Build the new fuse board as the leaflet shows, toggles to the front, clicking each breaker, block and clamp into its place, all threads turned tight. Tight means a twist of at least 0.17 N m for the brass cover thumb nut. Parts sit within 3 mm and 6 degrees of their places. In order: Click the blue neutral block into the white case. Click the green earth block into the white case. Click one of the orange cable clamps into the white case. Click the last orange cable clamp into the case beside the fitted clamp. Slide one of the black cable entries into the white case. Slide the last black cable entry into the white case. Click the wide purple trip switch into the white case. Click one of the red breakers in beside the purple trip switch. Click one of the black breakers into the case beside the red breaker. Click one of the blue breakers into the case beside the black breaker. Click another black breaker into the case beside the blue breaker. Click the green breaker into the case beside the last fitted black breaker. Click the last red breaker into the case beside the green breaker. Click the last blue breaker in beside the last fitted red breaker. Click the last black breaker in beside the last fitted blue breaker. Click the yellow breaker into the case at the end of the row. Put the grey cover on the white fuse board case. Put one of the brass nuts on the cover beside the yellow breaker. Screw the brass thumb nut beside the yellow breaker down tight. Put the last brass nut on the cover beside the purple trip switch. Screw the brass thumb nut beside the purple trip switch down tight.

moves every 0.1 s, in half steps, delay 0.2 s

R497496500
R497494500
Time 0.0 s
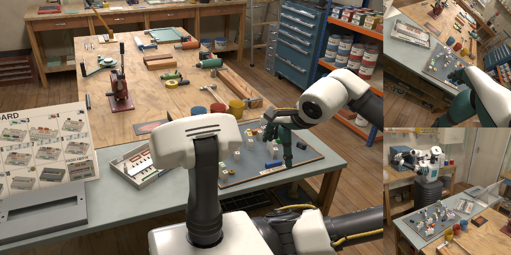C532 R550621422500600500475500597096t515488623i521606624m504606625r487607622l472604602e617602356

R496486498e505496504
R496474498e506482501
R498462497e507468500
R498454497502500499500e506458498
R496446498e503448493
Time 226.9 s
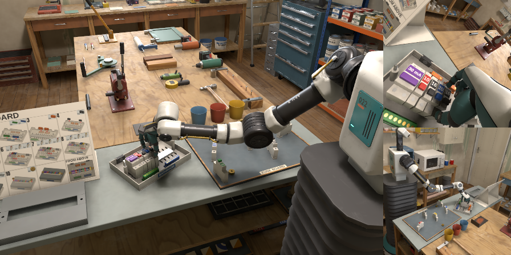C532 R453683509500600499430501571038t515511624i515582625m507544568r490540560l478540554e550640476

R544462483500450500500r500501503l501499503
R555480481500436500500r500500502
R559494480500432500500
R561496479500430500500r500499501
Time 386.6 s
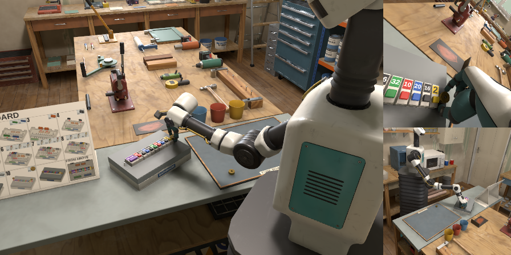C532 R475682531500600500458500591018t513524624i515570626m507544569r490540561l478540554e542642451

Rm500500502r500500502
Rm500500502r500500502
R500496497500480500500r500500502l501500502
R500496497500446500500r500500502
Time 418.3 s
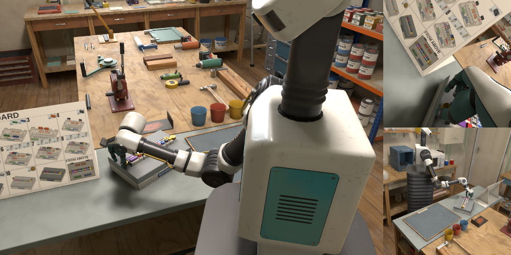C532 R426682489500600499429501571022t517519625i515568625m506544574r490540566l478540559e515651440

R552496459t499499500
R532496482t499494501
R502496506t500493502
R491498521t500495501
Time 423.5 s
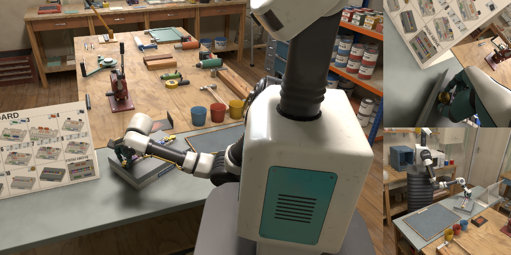C532 R432682488500600500429500570016t515526624i515568625m506544574r490540566l478540559e522653441

R502498499500426500500
R503496498500454500500
R502496496498484501500
hold
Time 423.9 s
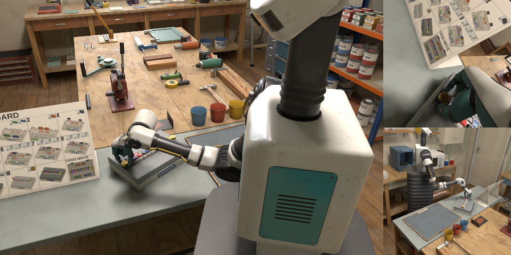C532 R432682488500600501411500545017t515525624i515569625m506544574r490540566l478540559e527651448

hold
Rt499505500i500496500
hold
R500498497t499505500i500496500
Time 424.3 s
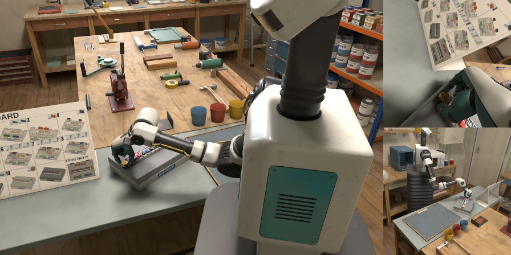C532 R432682488500600500408500538016t516525624i515569625m506544574r490540566l478540559e528650450

Rt499500500i500499500
Rt501515495i502485495m500500498r500500499l501500499
R500498497500504500500t503530488i505471488m500500497r500500497l500500498
R500498497500518500500t505539481i507462480m500500497l501500497
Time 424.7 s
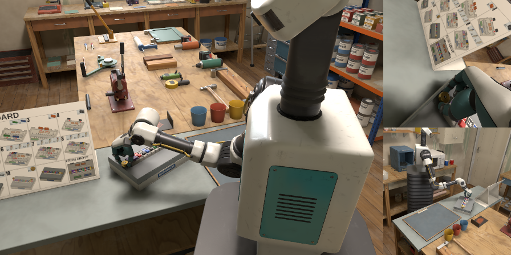C532 R432682488500600500408500538011t515529625i515566625m506544574r490540566l478540559e528650450

R500496497500532500500m500500497r500500497
R499496498500540500500m500500497r500500497l501501498
R499496498502542499500t506538481m500500497r500500497l500500498
R499496498502544499500m500500497r500500497l500500498
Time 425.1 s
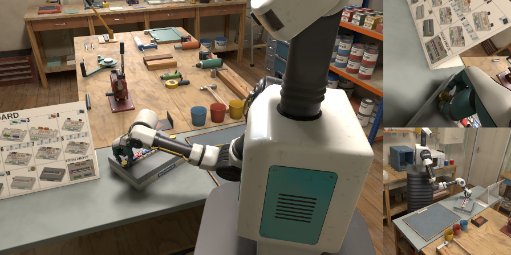C532 R432682488500600500414500551008t514531624i516564625m506544570r490540562l479540556e527651447

R502496499502544499500
R502496499500542500500t507538481m500500497r500501497l500501498
R500496500500542500500
R500496500500542500500m500500497l500501498
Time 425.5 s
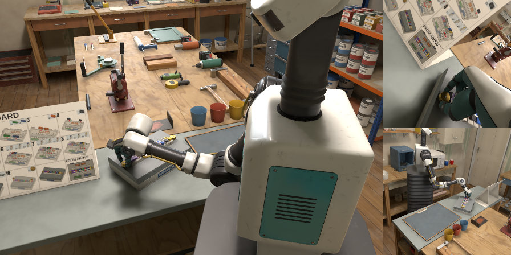C532 R432682488500600500433500574008t514531624i516564625m506544567r490540559l479540554e522653440

R500496497502540499500t507538481m500501498r499501499
R500496497503526500500
hold
R500496500500502500500t507538481m500500499r500501499
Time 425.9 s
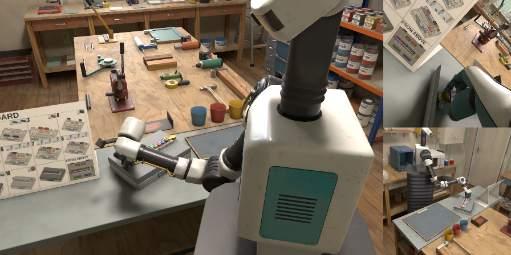C532 R432682488500600500456500590008t514531624i516564625m506545563r490541557l478541552e516654435

hold
hold
hold
Rt503521493i502480493
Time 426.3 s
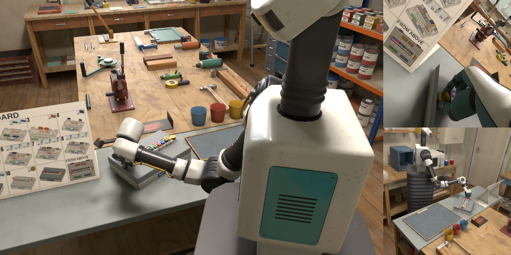C532 R432682488500600500458500591008t515531624i516563625m506545563r490542556l478541551e515653434

Rt499500500i500499500
Rt500498500i501502500
Rt500497500i501504500
Rt500498499
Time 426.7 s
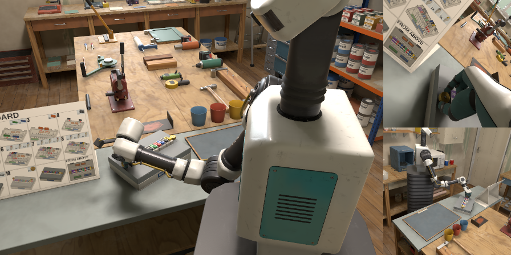C532 R432682488500600500458500591011t515529624i515565625m506545562r490542556l478541551e515653434

Ri500502500
Ri500498500
Ri500498500
hold
hold
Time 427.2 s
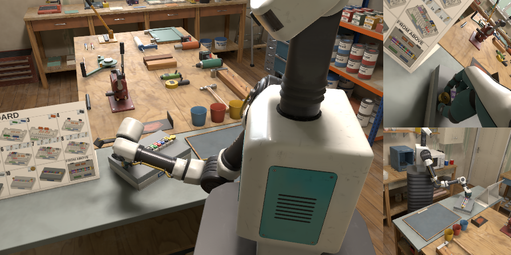C532 R432682488500600500458500591015t515526624i516567625m506545562r490542556l478541551e515653434

R502498496500478500500
R500498497500440500500t500498500i500501500m500499505r500498503l500499503
R502496499500408500500t500498501i499502500m500499507r500497503l500499504
R503496500500394500500r500499506
